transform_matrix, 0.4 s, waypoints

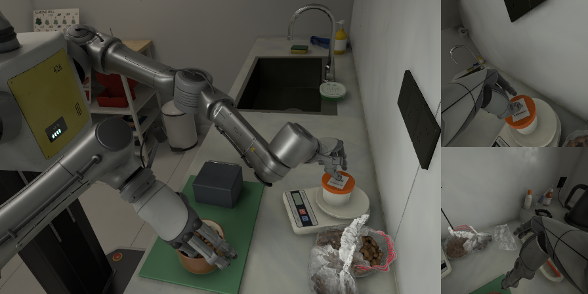R 574 -280 223, 39 32 -87, 64 -77 1, 101, tips 9 -7 134, 26 110 135, 7 110 135, -11 44 71. L 841 22 123, 31 7 -95, -40 -89 -20, 4, tips 18 -48 132, 19 -88 139, 7 -48 67, -12 -47 60. Base. Camera 703 -651 686, -20 80 -57, 98 17 -10
right matrix: 0.663 0.641 0.385 0.574 0.558 -0.767 0.316 -0.280 0.498 0.005 -0.867 0.223; gripper: 0.101; thumb: 0.009 -0.007 0.134; index: 0.026 0.110 0.135; middle: 0.007 0.110 0.135; ring: -0.011 0.044 0.071
left matrix: 0.861 -0.400 0.314 0.841 -0.441 -0.895 0.071 0.022 0.252 -0.200 -0.947 0.123; gripper: 0.004; thumb: 0.018 -0.048 0.132; index: 0.019 -0.088 0.139; middle: 0.007 -0.048 0.067; ring: -0.012 -0.047 0.060
base: 0.000 0.000 0.000

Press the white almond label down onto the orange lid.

right matrix: 0.663 0.641 0.386 0.574 0.558 -0.767 0.316 -0.281 0.499 0.005 -0.867 0.223; gripper: 0.102; thumb: 0.010 -0.007 0.134
left matrix: 0.872 -0.406 0.274 0.837 -0.421 -0.907 -0.004 0.010 0.250 -0.112 -0.962 0.115; gripper: 0.008; thumb: 0.018 -0.048 0.133; index: 0.025 -0.096 0.138; middle: 0.007 -0.048 0.068; ring: -0.011 -0.046 0.060
base: 0.000 -0.001 0.000
